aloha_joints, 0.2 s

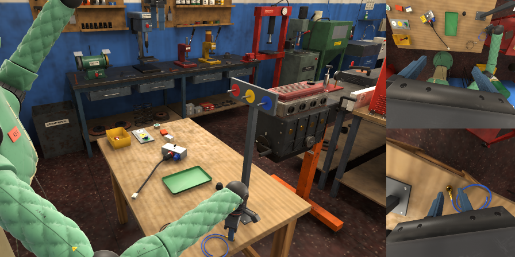R joints 52 44 -52 76 62 -92 -116, 889 -445 38, 0 0 -100, -67 -74 0, 34. L joints 143 15 -113 75 -40 98 -126, 729 -41 788, 0 0 -100, 0 -100 0, 110. Torso joints 720. Camera 489 -1062 865, 32 84 -44, 94 -35 0
[2.493, 0.254, -1.974, 1.318, -0.702, 1.707, -2.202, 1.00, 0.904, 0.772, -0.903, 1.326, 1.078, -1.602, -2.020, 0.31, 0.720]

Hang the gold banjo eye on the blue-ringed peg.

[2.493, 0.254, -1.974, 1.318, -0.702, 1.707, -2.202, 1.00, 0.903, 0.771, -0.903, 1.321, 1.078, -1.600, -2.019, 0.31, 0.720]
